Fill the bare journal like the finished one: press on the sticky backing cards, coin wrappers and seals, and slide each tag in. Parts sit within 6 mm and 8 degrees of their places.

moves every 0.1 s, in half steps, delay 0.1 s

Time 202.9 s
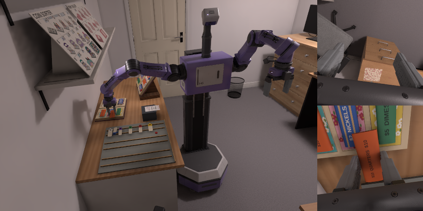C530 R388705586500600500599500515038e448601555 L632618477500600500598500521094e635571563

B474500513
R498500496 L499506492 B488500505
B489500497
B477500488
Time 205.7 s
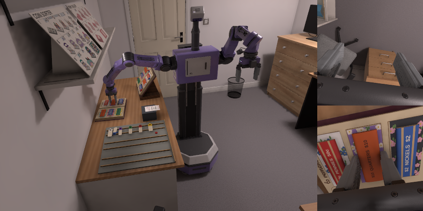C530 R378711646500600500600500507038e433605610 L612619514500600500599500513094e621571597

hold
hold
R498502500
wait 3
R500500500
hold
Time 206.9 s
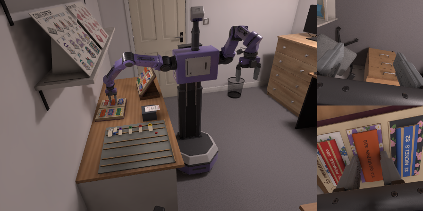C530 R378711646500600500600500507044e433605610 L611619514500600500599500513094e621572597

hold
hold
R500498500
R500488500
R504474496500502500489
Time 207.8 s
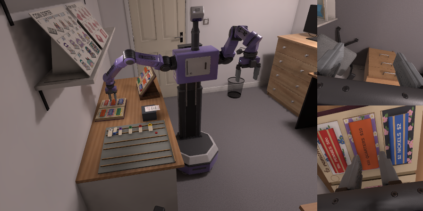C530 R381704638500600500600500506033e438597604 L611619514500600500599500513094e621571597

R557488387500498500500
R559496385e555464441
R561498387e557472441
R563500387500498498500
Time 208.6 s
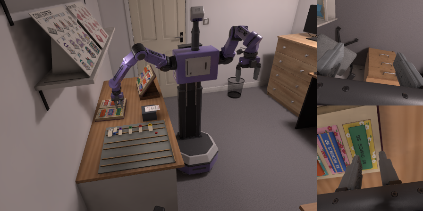C530 R404702597500600500600500508033e460586585 L611619514500600500599500513094e621572597

R571500393500498500500e570490457
R575500393e570492461
R577500396e573494465
R580498398498498498500e573498469
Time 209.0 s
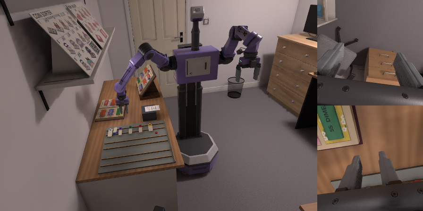C530 R418702577499600501600501508033e473584577 L611619514500600500599500513094e621571597

R582498402e573500473
R584500404e575502475
R588500406
R592500408500498500500
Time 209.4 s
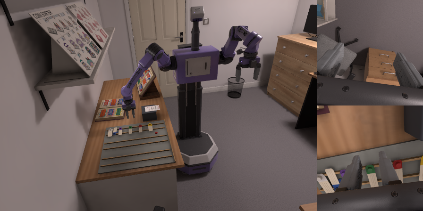C530 R433702559500600500600500509033e488585572 L611619514500600500599500513094e621572597

R596500414
R598500418
R603500423498498498500e578508495
R605502429
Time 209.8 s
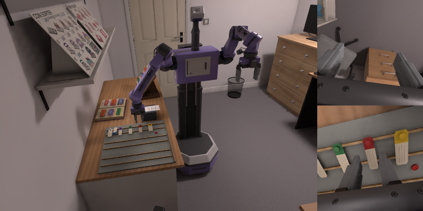C530 R451702544499600500600501510033e502586570 L611619514500600500599500513094e621572597

R603504439
R596506450500498500500
R582508462
R567512473
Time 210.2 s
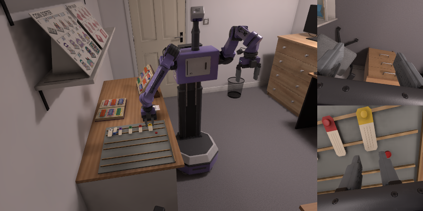C530 R469703534499600500599501511033e514587570 L612619514500600500599500513094e621572597

R549514484
R532514491e518510499
Re510508498
hold
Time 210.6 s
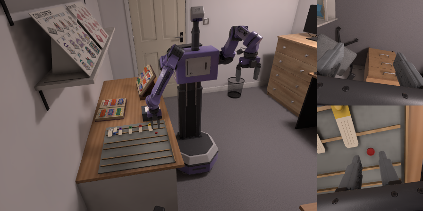C530 R476706532499600500599500511033e518589570 L611619514500600500599500513094e621572597

hold
R500500500
hold
R500504500500500500493
R500520496
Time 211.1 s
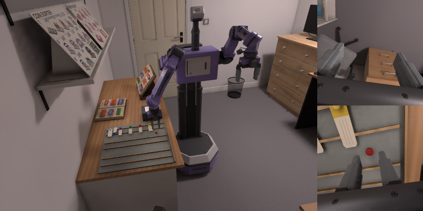C530 R476706532500600500599500511026e518589570 L611619514500600500599500513094e621571597

R498536494
R498546496
R498542498
R500532500
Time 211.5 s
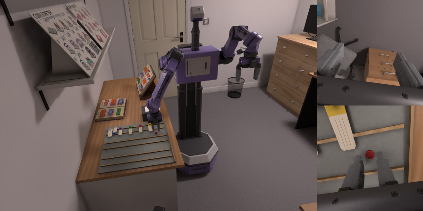C530 R476713531500600500599500511026e516594567 L611619514500600500599500513094e621571597

R500520500
R500510500
R500506500
hold
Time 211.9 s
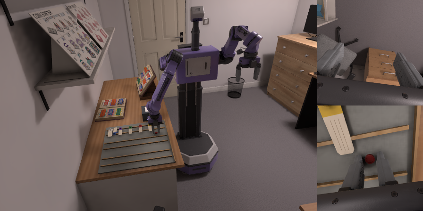C530 R476716531500600500599500511026e515596566 L611619514500600500599500513094e621571597

hold
R500500502500500500489
hold
hold
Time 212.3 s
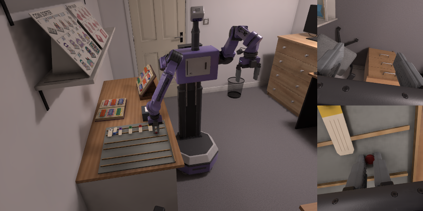C530 R476716531500600500599500511018e515596566 L611619514500600500599500513094e621571597

hold
R500484500e508494506
R498468500e511482512
R488450509e507468518
R473440521e497458522
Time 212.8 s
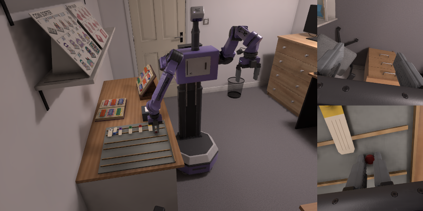C530 R475713531500600500599500511018e516593568 L611619514500600500599500513094e621572597

R446442540e479456521
R422452558e459460516
R405472568e442470509
R399488573500502498500e430480503
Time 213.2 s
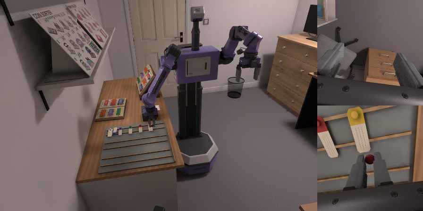C530 R465703539500600500599500511018e510585571 L612619514500600500599500513094e621572597

R397498575
R399500575500502500500
R399500577
R399500577e422502505
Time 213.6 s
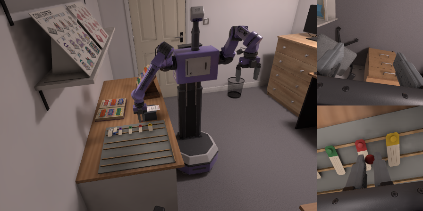C530 R446702552501600500599499510018e495583572 L611619514500600500599500513094e621572597

R397500575
R397500573500502502500
R397500575
R399500575
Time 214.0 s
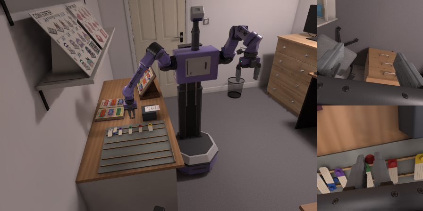C530 R427702566501600499600500510018e479584574 L611619514500600500599500513094e621571597

R399500575e425520521
R399500575502502500500e427526521
R397500575e427528525
R397500575500502502500e425528531
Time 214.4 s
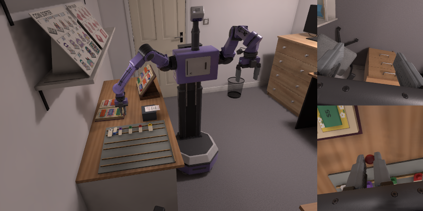C530 R409702580501600500600499509018e465588579 L611619514500600500599500513094e621571597

R397500575
R399500575500502502500
R399500575
R399500573
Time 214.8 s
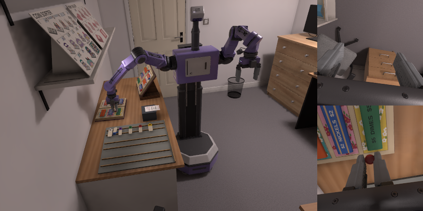C530 R390702593501600500600499508018e451594586 L611619514500600500599500513094e621571597

R399500573
R399502573500502500500
R405506570
R413508564
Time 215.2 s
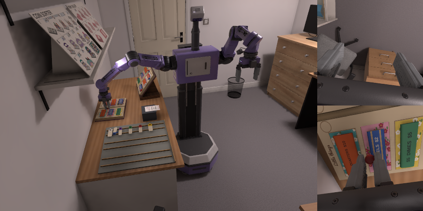C530 R371703607501600500600499507018e439604598 L611619514500600500599500513094e621571597

R426512551
R440512541
R459514528
R475512519
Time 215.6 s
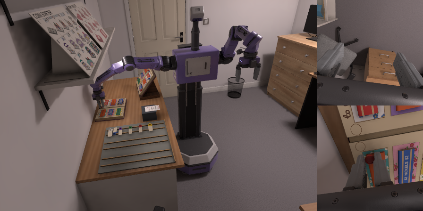C530 R358705616501600500600499507018e432614608 L611619514500600500599500513094e621571597

R488510509500502502500
R494504504
hold
hold
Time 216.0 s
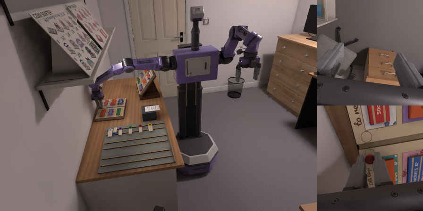C530 R355706618500600500600500506018e431616610 L611619514500600500599500513094e621571597

hold
R502510500
R504518502
R504524502
R502522502
